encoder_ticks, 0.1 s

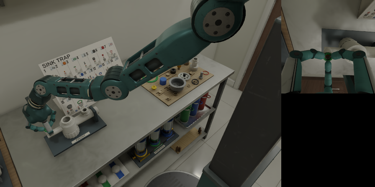R joints -42 41 47 18 -52 151, 490 407 109, 0 0 -100, -44 -90 0, 21, tips 0 -19 136, 16 9 136, -16 9 137. Torso joints 782. Base. Camera -164 406 783, 58 -45 -68, -62 -78 -2
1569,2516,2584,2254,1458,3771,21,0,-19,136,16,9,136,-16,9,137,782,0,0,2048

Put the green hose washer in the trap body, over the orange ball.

1569,2521,2567,2258,1470,3766,6,0,-17,135,14,6,134,-14,7,135,782,0,0,2048
